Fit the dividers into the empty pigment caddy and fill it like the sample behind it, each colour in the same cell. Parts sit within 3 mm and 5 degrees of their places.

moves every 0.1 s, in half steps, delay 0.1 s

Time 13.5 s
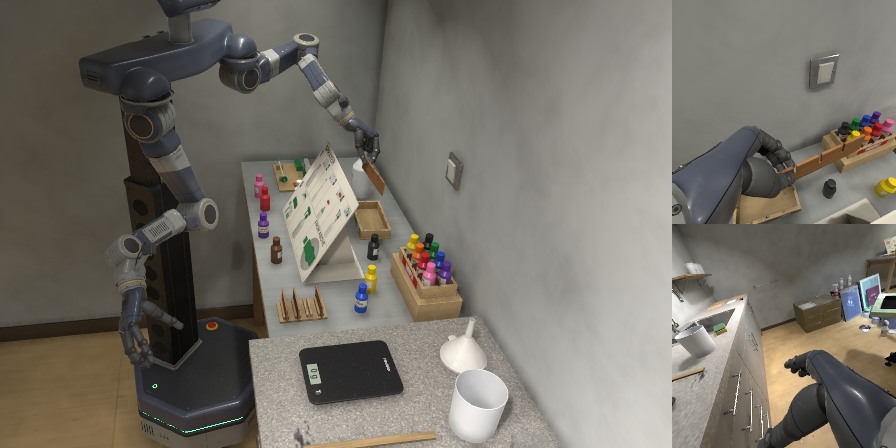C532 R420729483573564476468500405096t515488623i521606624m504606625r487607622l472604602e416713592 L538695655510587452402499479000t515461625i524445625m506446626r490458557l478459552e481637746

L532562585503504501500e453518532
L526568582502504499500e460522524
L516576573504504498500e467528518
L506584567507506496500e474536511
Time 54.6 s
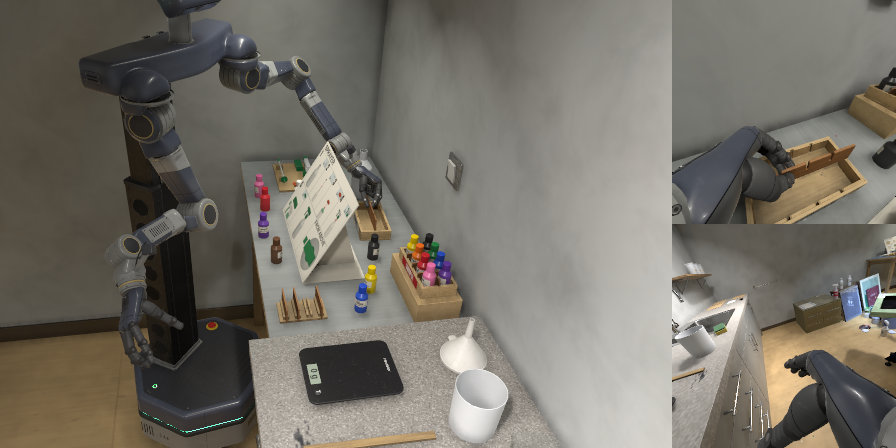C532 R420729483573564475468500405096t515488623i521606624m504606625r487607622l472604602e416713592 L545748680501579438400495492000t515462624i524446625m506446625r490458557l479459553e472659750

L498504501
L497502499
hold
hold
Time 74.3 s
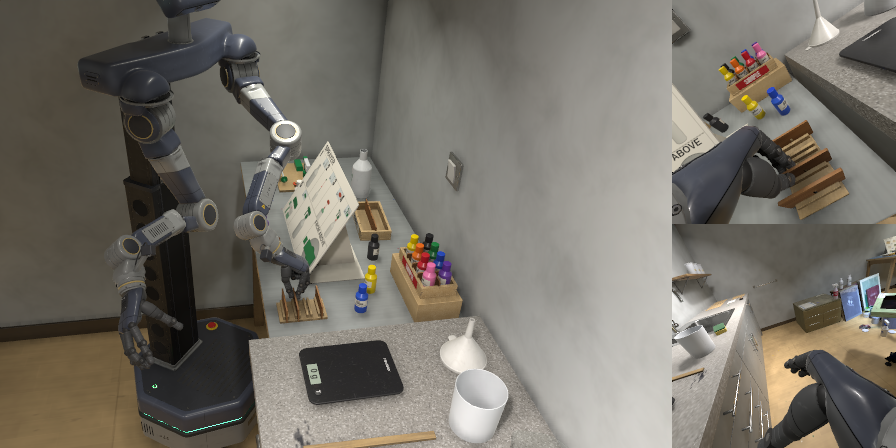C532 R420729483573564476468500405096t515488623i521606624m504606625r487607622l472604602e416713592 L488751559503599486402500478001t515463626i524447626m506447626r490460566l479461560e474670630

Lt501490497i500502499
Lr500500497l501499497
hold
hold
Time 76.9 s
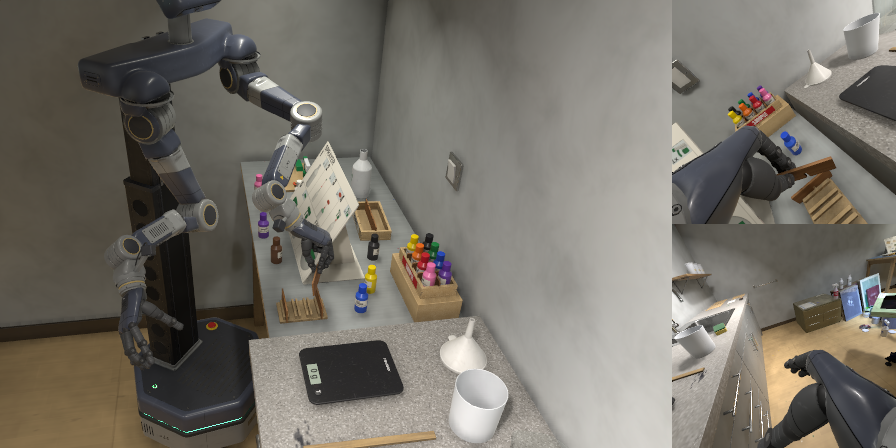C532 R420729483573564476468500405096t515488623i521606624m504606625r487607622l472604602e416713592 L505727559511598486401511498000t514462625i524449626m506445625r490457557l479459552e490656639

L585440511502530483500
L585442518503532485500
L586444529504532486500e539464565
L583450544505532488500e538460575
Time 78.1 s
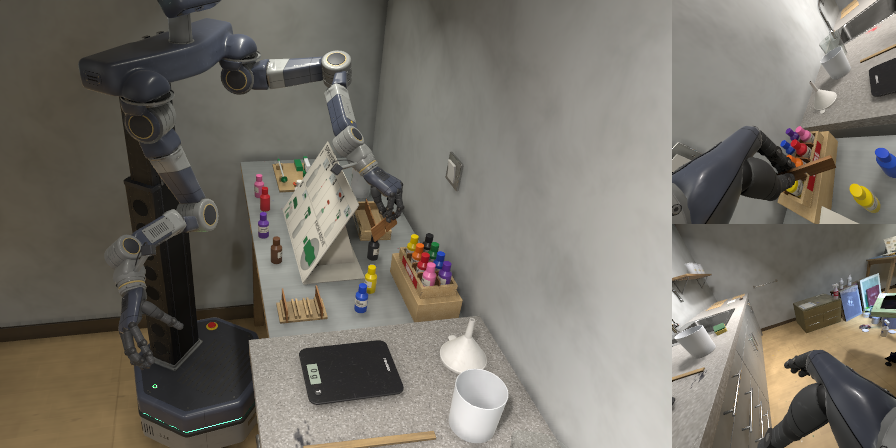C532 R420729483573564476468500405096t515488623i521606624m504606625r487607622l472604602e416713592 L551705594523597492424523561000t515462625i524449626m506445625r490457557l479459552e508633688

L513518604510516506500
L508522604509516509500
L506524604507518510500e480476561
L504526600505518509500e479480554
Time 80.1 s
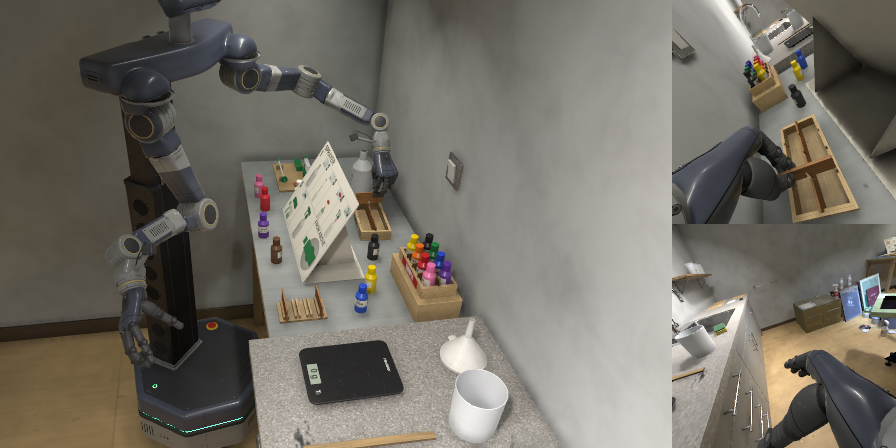C532 R420729483573564475468500405096t515488623i521606624m504606625r487607622l472604602e416713592 L550739684490599496467500594000t515462625i524449626m506445625r490457557l479459552e482663741

L497500499
hold
hold
hold
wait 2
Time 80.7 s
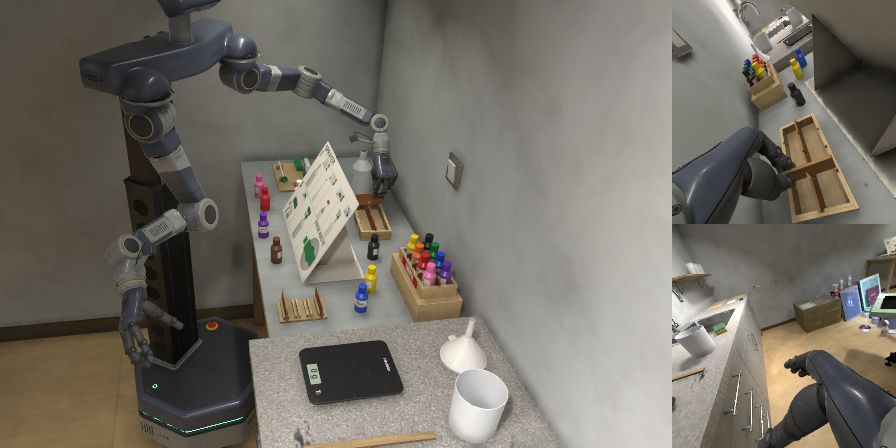C532 R420729483573564475468500405096t515488623i521606624m504606625r487607622l472604602e416713592 L550739684490599497467500594000t515462625i524449626m506445625r490457557l479459552e483663740

L496498497
Lt502489497i500500499
hold
hold
L497502499499502498500
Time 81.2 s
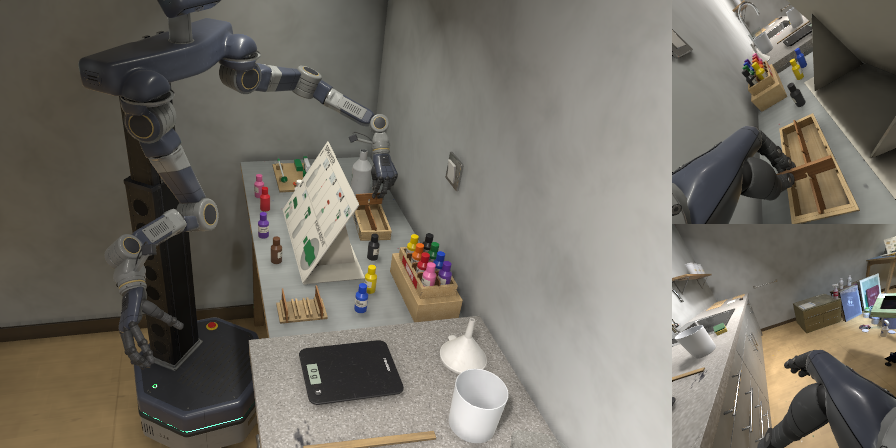C532 R420729483573564475468500405096t515488623i521606624m504606625r487607622l472604602e416713592 L549739683490599497467500594000t514462625i524449626m506445625r490457557l479459552e483663740

L497508499497504499500
L497512499498504496500
L497512499500502496500
L498512501
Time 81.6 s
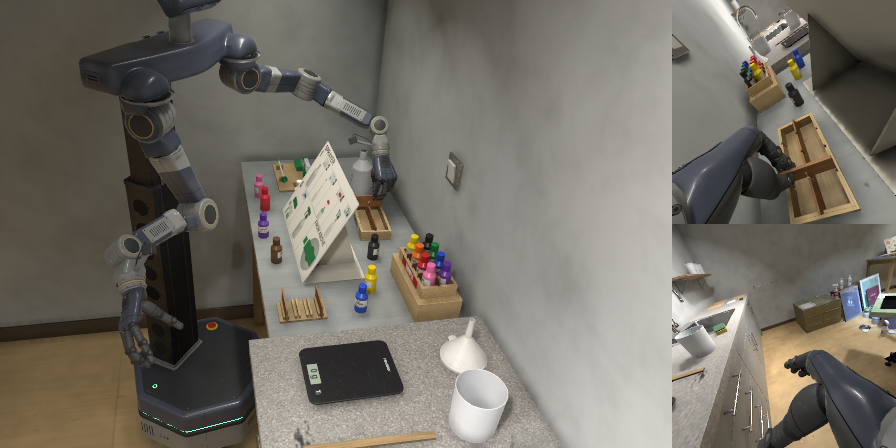C532 R420729483573564475468500405096t515488623i521606624m504606625r487607622l472604602e416713592 L549742683492600496469501595000t514462625i524449626m506445625r490457557l479459552e482665740

L497512499501500497500
L495510498e502500499
L493508499
L496508500
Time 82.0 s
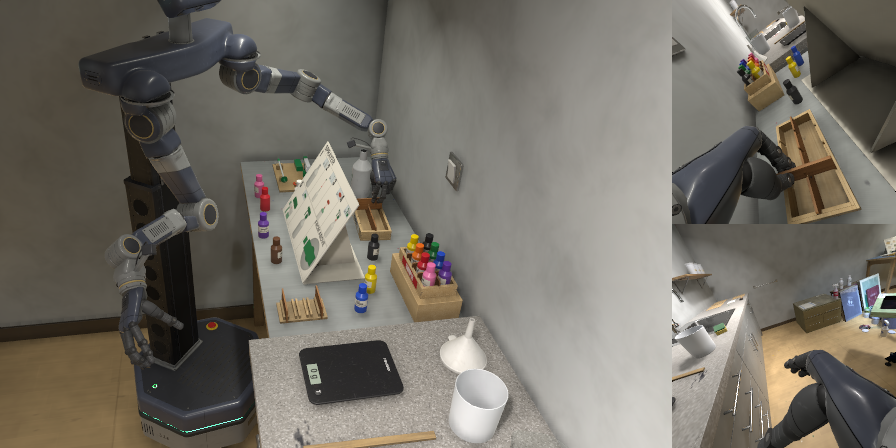C532 R420729483573564475468500405096t515488623i521606624m504606625r487607622l472604602e416713592 L549744683493600496469502595000t514462625i524449626m506445625r490457557l479459552e482666740

L497510499499500503500
L500510500498500505500
L502508499499500507500
L502508499
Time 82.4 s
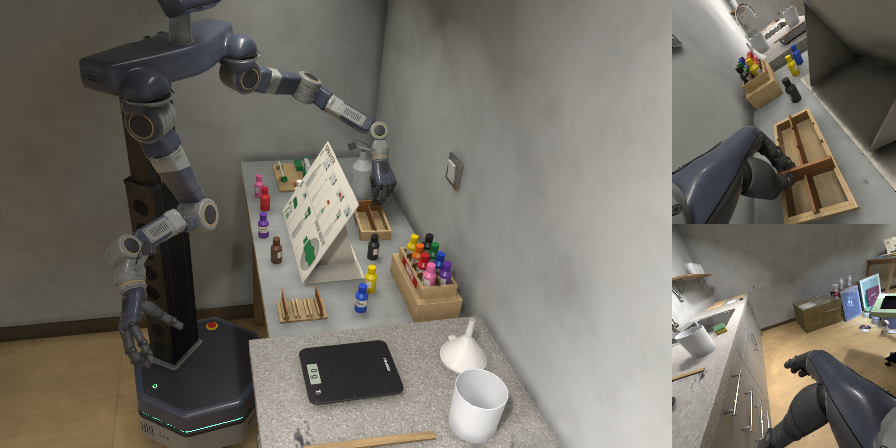C532 R420729483573564475468500405096t515488623i521606624m504606625r487607622l472604602e416713592 L549747683491599496469501595000t514462625i524449626m506445625r490457557l479459552e483668738

L500508500499500503500
L497506499
L497506499
hold
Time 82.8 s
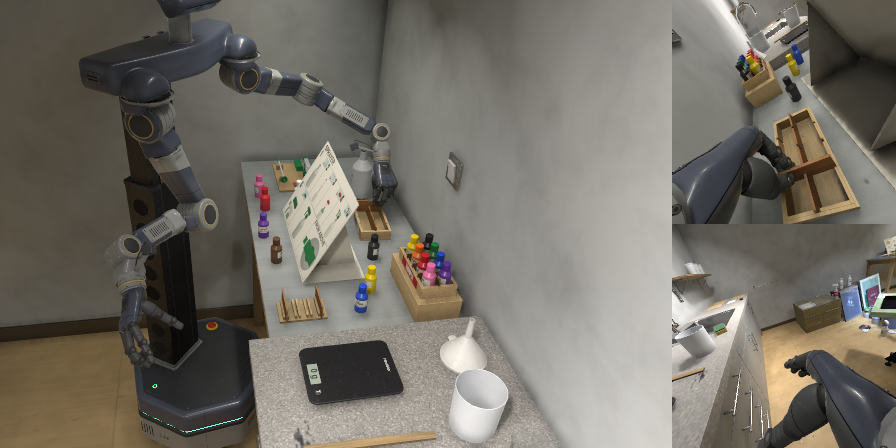C532 R420729483573564475468500405096t515488623i521606624m504606625r487607622l472604602e416713592 L550747683489599495469501595000t514462625i524449626m506445625r490457557l479459552e484669736

hold
hold
L496500500
L496498502
L496502502
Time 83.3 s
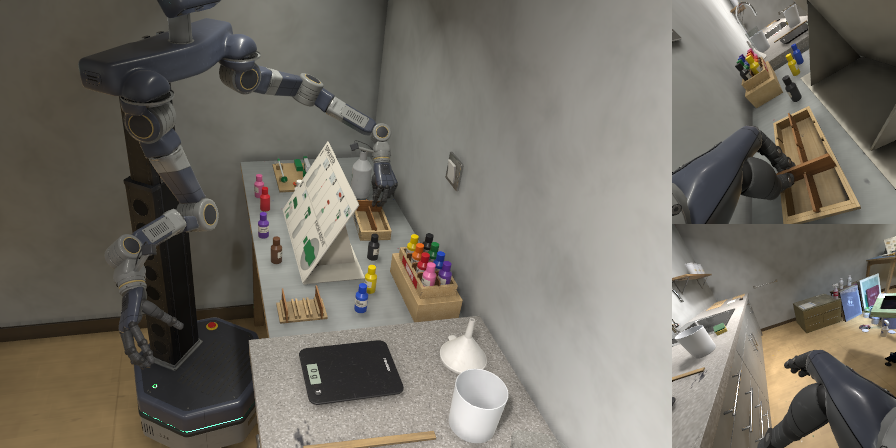C532 R420729483573564475468500405096t515488623i521606624m504606625r487607622l472604602e416713592 L550748683489599495469501595000t514462625i524449626m506445625r490457557l479459552e484669736

L498504501
L498504501
L497506499
L497506499
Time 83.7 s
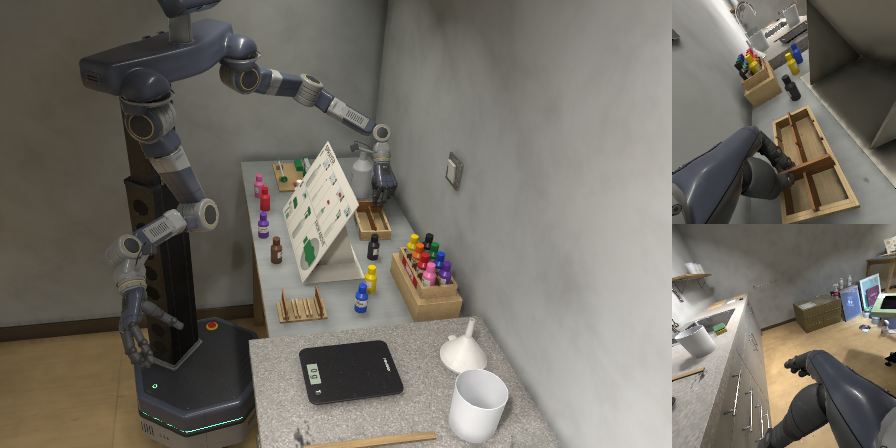C532 R420729483573564475468500405096t515488623i521606624m504606625r487607622l472604602e416713592 L550749684488599495469501595000t514462625i524449626m506445625r490457557l479459552e484669736

L498504501
hold
L497500499
hold
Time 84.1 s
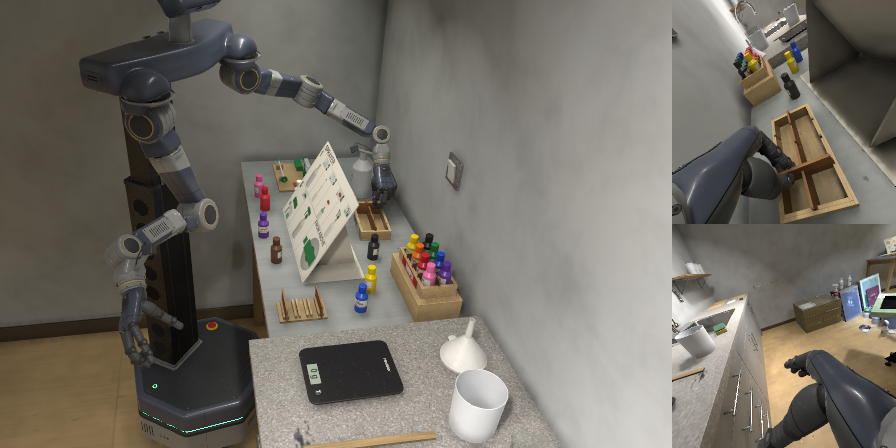C532 R420729483573564475468500405096t515488623i521606624m504606625r487607622l472604602e416713592 L550750684489599495469501595000t514462625i524448626m506445625r490457557l479459552e484670736

hold
hold
L497504499501500497500
L497510499
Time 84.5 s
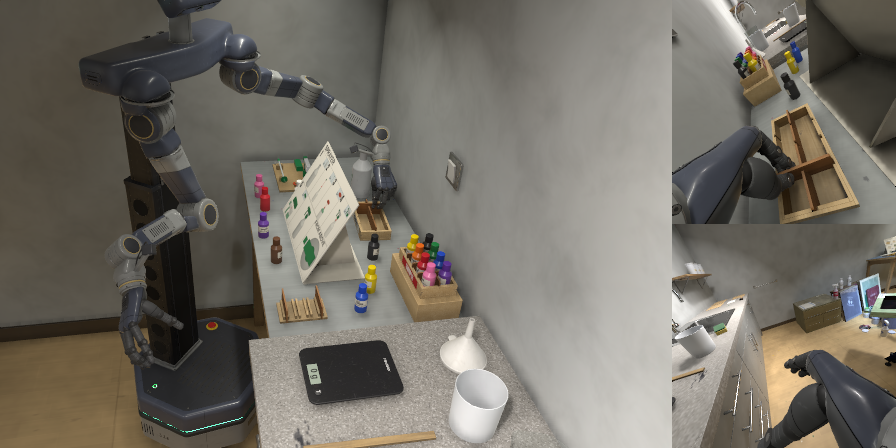C532 R420729483573564475468500405096t515488623i521606624m504606625r487607622l472604602e416713592 L550750684489599495469501595000t514462625i524448626m506445625r490457557l479459552e484670736

L497510499501500497500
L497508499t503493497i500499500m500503499
L498506501t501497499i500500501m500501500
L498502501t500501500i500499500m500499500
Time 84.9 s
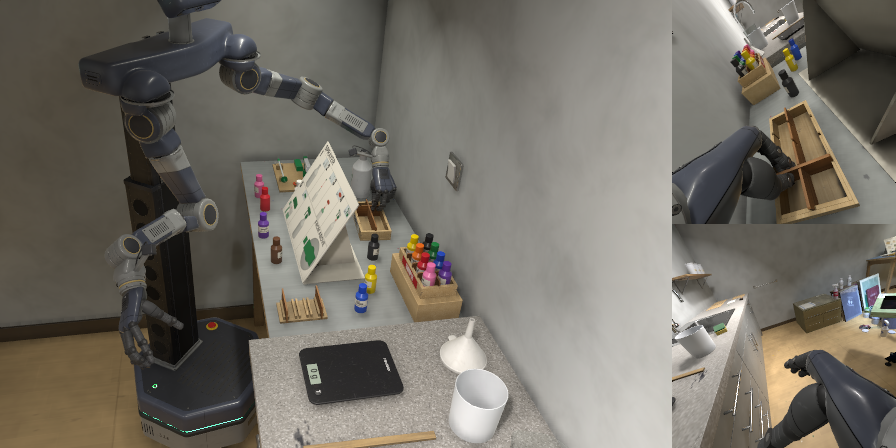C532 R420729483573564475468500405096t515488623i521606624m504606625r487607622l472604602e416713592 L550752684490599496469501595000t514462625i524448626m506445625r490457557l479459552e483672735

Lt500502500i500498500m500498500
Lt500503500i500497500m500496499
Lt500504500i499496501m500495500
Lt500506500i499490500m500494500r500500502l500501503
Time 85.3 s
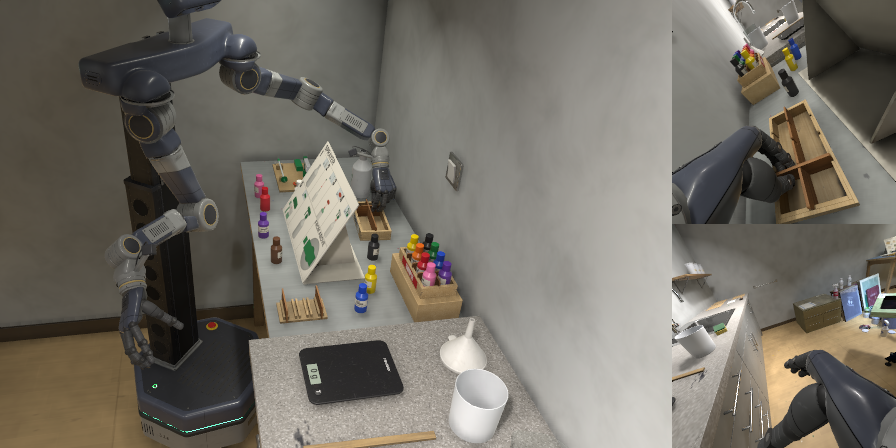C532 R420729483573564475468500405096t515488623i521606624m504606625r487607622l472604602e416713592 L550753684490599496469501595005t514464625i524446626m506442625r490457557l479459552e484672735

Lt500503500i500493500m500498501r500503504
Li500495499m500499500r500503504
Lt501500500i500499499r500501503l501502503
Lr500500502l501502503
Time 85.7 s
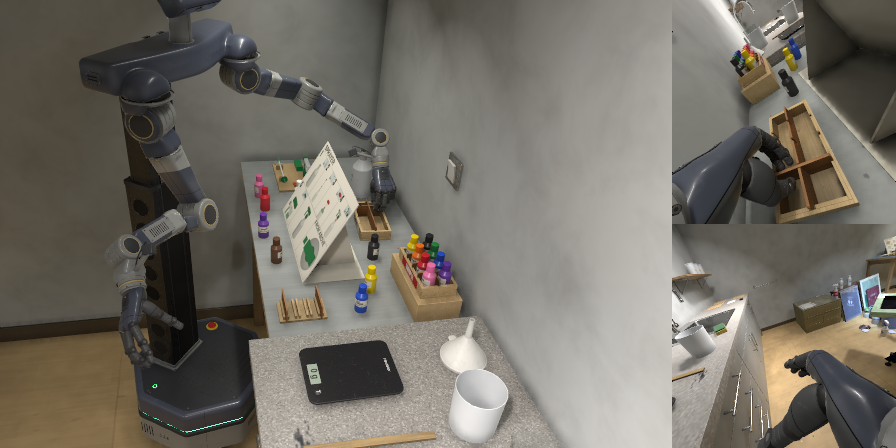C532 R420729483573564475468500405096t515488623i521606624m504606625r487607622l472604602e416713592 L550753684490599496469501595015t514468625i523438626m506438626r490460561l478460555e483672735

Lr500500502
Lr500500502l500500502
Lr500500502
Lr500500502
L497494499r500500502l500499501
L497478499
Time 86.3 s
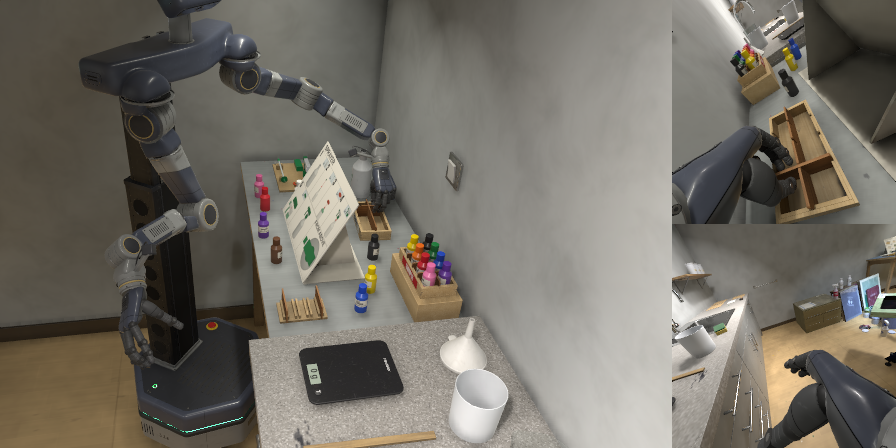C532 R420729483573564475468500405096t515488623i521606624m504606625r487607622l472604602e416713592 L550753684490599496469501595015t515468625i523438625m506438625r490460565l479462558e484672735

L498458496e505468513
L496440480502502499500e508460514
L492430459502504499500e509460509
L491426437501506497500e518458499
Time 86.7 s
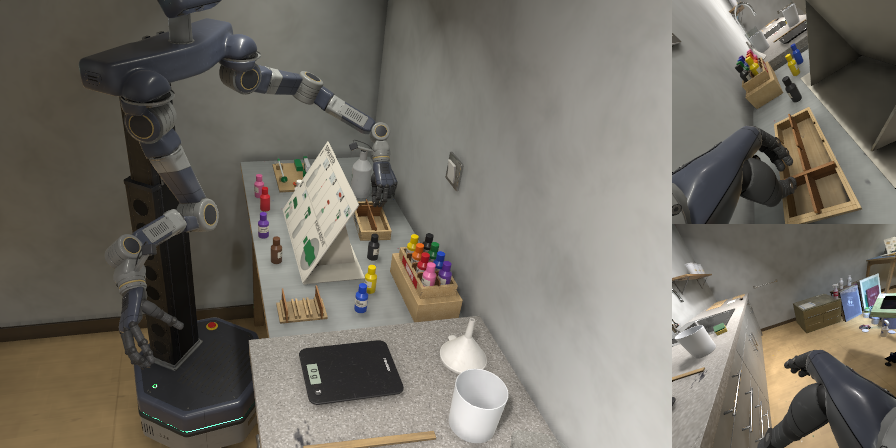C532 R420729483573564475468500405096t515488623i521606624m504606625r487607622l472604602e416714592 L550745682490599496470501595015t515468625i523438625m506438625r490460566l478461559e484666738

L492426422503506496500e525452491
L490430414502500495500e527454488
L490434410500494491500e525452487
L488438409497490490500e522450486
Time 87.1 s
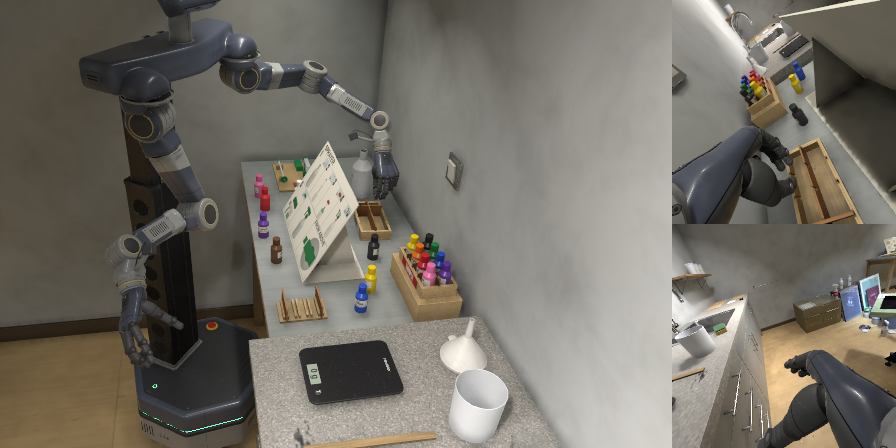C532 R420729483573564475468500405096t515488623i521606624m504606625r487607622l472604602e416713592 L549729666493600498472500596015t515468625i523438625m506438625r490460566l478461559e488656737

L487440407496488488500e528442476
L488444406495484487500
L489444404495482487500
L489446404497482486500e533406439
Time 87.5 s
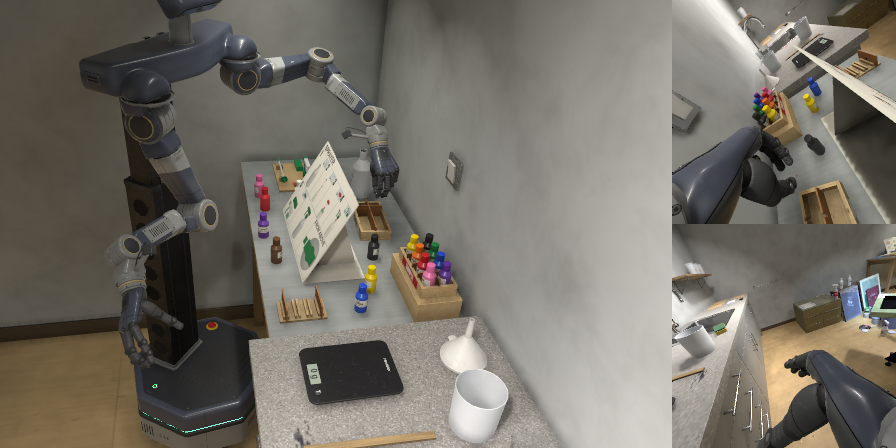C532 R420729483573564475468500405096t515488623i521606624m504606625r487607622l472604602e416714592 L547717646502600496464504593015t515468625i523438625m506438625r490460566l478461559e494643732

L488448406497480486500e530400425
L487448407494480485500e525434428
L486452410493480488500e521470437
L488452409493478488500e522492436
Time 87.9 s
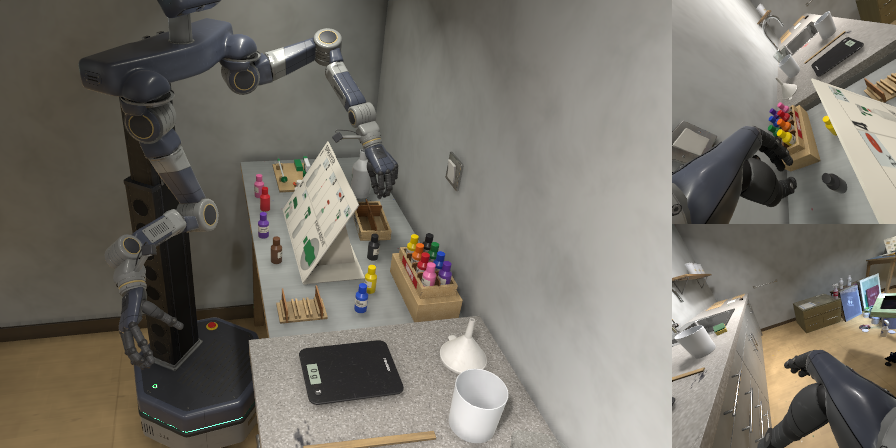C532 R420729483573564475468500405096t515488623i521606624m504606625r487607622l472604602e416713592 L546707628512599495453510588015t515468625i523438625m506438625r490460566l478461559e500625718

L488450406494476485500e524506430
L486454401492474486500e525514416
L482462399492472486500e522516406
L475472398492468489500e517518391
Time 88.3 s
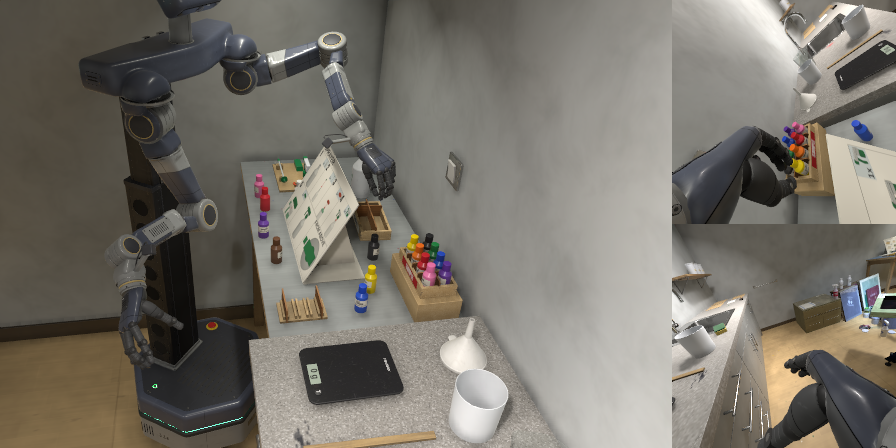C532 R420729483573564475468500405096t515488623i521606624m504606625r487607622l472604602e415714592 L543695604524597494440520577015t515468625i523438625m506438625r490460566l478461559e505625702

L467482400492464493500e507520378
L462496409492462498500e497524377
L460510422491462500500e488528384
L457526437491464505500e481532397
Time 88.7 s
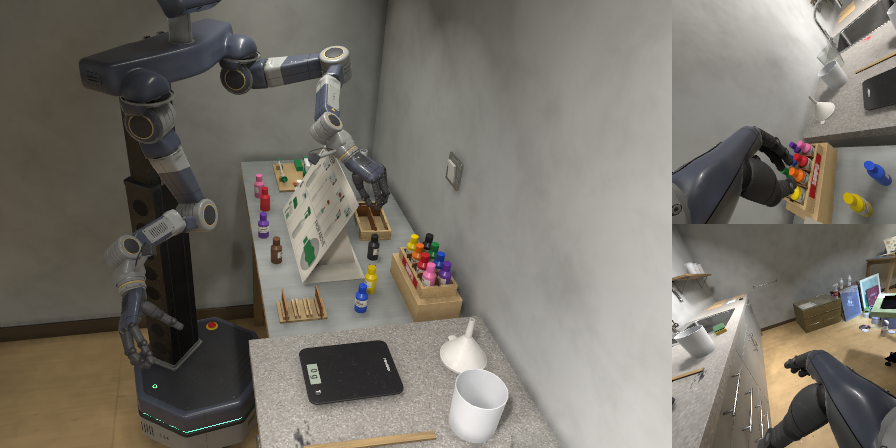C532 R420729483573564475468500405096t515488623i521606624m504606625r487607622l472604602e415714592 L537691582531595495423528558015t515468625i523438625m506438625r490460566l478461559e507629677

L455538449490466507500
L454550461491466512500
L453558471490466515500
L451566481490468515500e473544446
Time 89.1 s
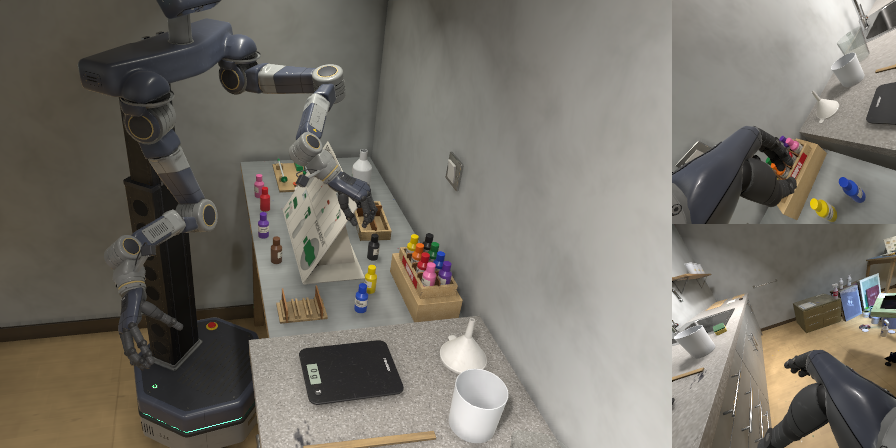C532 R420729483573564476468500405096t515488623i521606624m504606625r487607622l472604602e415714592 L527699570526597496409526533015t515468625i523438625m506438625r490460566l478461559e502637657

L451570485490468515500
L452572487489468517500
L450574488489468517500
L451576490489468517500e465548460
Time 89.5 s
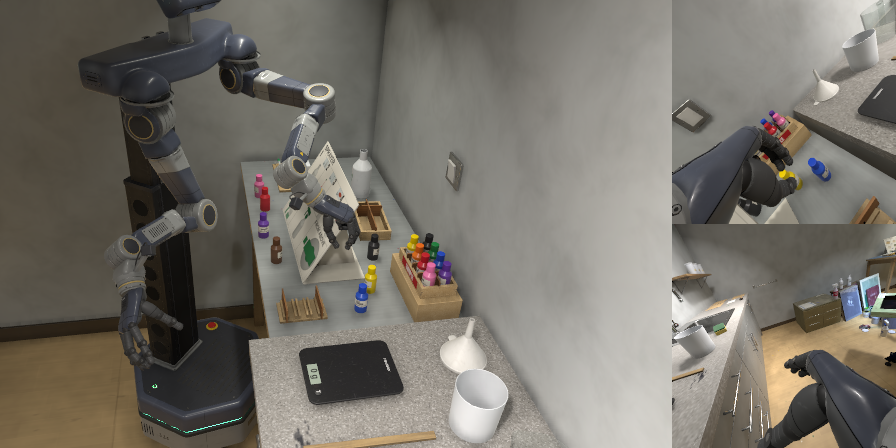C532 R420729483573564476468500405096t515488623i521606624m504606625r487607622l472604602e415714592 L517715565515599494402516508015t515468625i523438625m506438625r490460566l478461559e496648646

L451578490489468517500
L456572490491472514500
L464566492492478511500
L478552498494486506500
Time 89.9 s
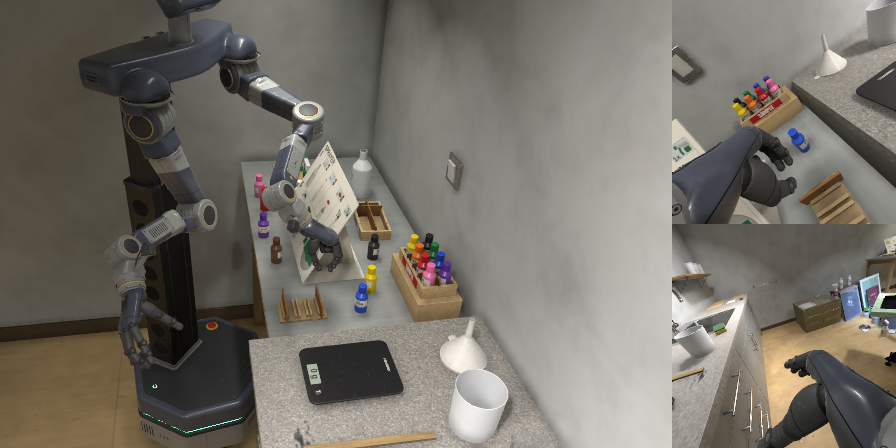C532 R420729483573564476468500405096t515488623i521606624m504606625r487607622l472604602e415714592 L506732562505599489401503484015t515468625i523438625m506438625r490460566l478461559e488659638

L492540502
L497522504
L499506503
hold
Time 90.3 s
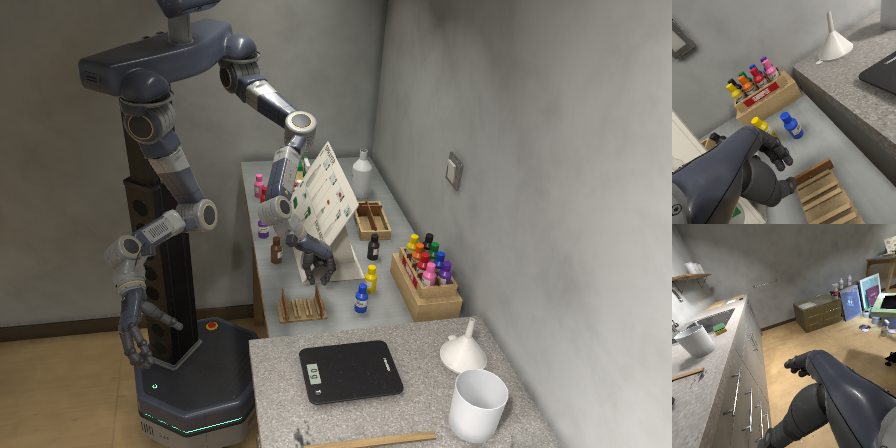C532 R420729483573564476468500405096t515488623i521606624m504606625r487607622l472604602e415714592 L503741561503599486403500478015t515468625i523438625m506438625r490460566l478461559e484665636

L499498503
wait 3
L501498506
hold
hold
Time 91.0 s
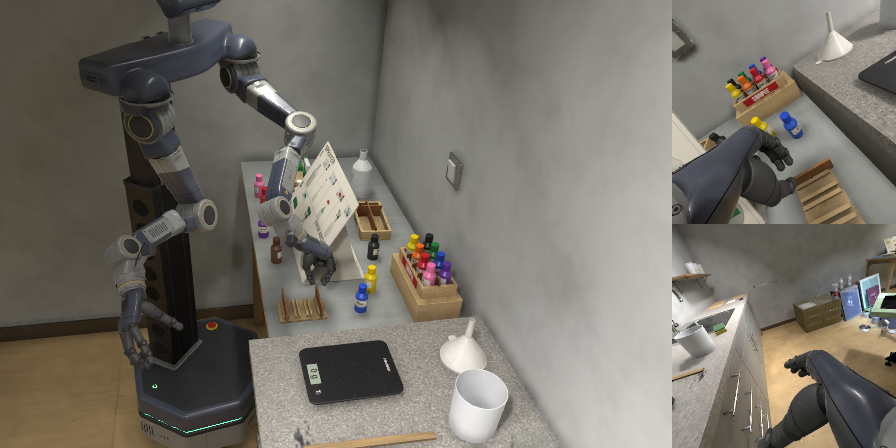C532 R420729483573564476468500405096t515488623i521606624m504606625r487607622l472604602e415714592 L504741562503599486402500478015t515468625i523438625m506438625r490460566l478461559e484665637

hold
L497514504
L498530505e490510494
L498534505
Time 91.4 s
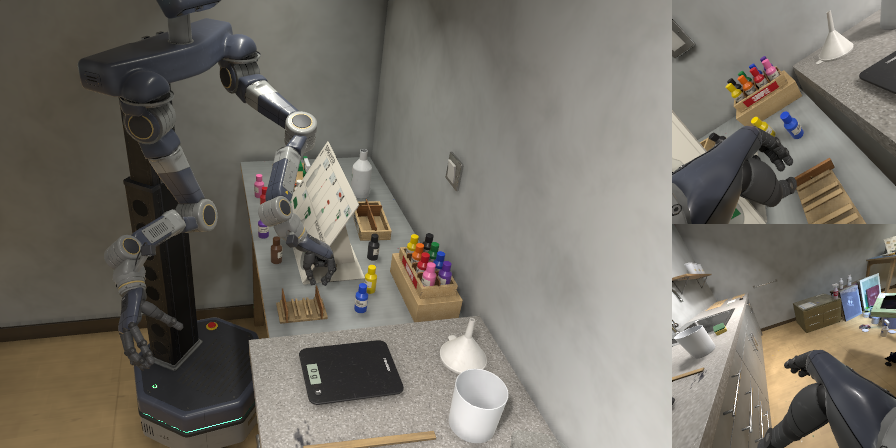C532 R420729483573564476468500405096t515488623i521606624m504606625r487607622l472604602e415714592 L504742562503599486402500478015t515468625i523438625m506438625r490460566l478461559e484666637

L500530504
L497528504
L499522503
L499512503500500500500
